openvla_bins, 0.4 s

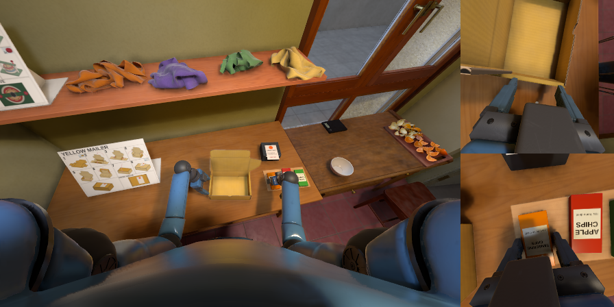R 273 168 952, -5 21 98, 99 -12 8, 65. L -134 184 879, 39 52 76, 0 83 -56, 79. Base. Head 0 56. Camera 913, 0 -56 -83

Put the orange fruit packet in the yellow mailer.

129 128 128 128 128 128 161 128 128 128 128 128 128 216 128 128 128 128 128
